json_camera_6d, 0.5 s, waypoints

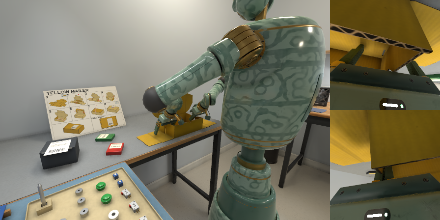R 183 61 1063, -40 60 69, -78 17 -60, 3. L -7 124 936, -27 78 57, -78 17 -60, 110. Base. Camera 374, -1 -97 -25
{"right": {"position": [0.183, 0.061, 1.063], "rotation": [0.480, 0.780, -0.403, -0.780, 0.169, -0.602], "gripper": 0.003}, "left": {"position": [-0.007, 0.124, 0.936], "rotation": [0.559, 0.603, -0.568, -0.785, 0.165, -0.597], "gripper": 0.110}, "base": [0.000, 0.000, 0.000]}

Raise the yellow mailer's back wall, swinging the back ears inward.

{"right": {"position": [0.181, 0.066, 1.063], "rotation": [0.493, 0.769, -0.407, -0.773, 0.173, -0.610], "gripper": 0.000}, "left": {"position": [-0.006, 0.123, 0.932], "rotation": [0.520, 0.658, -0.545, -0.803, 0.161, -0.573], "gripper": 0.009}, "base": [0.000, 0.000, 0.000]}
